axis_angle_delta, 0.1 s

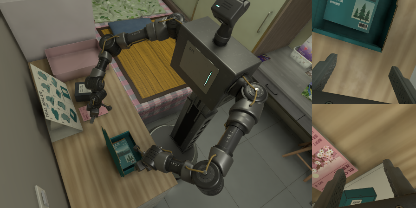R 591 -283 80, 30 -1 -95, 42 90 12, 60. L 487 155 136, -1 -21 -98, -100 0 1, 84. Base. Camera 750 399 1227, -41 -40 -82, -82 56 14

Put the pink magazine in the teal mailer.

right position: 2.9 -5.0 -1.3; rotation: -0.38 -0.28 0.88 12.9
left position: 0.0 0.0 0.0
base: 0.0 0.0 0.0
